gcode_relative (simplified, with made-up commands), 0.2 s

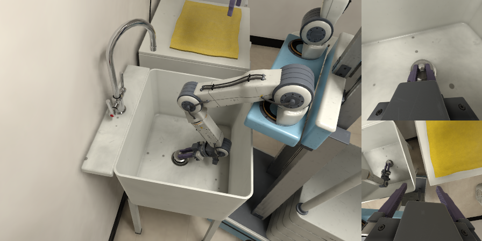R 592 -146 1162, 0 0 -100, 0 -100 0, 80. L 577 238 595, 71 12 -69, 17 -99 0, 19. Camera 342 811 1671, 25 -55 -79, -87 -48 6

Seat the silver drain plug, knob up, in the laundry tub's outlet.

T2 G91 G1 X-0.3 Y-0.4 Z-9.2 A0.0 B0.0 C0.0 S0.0
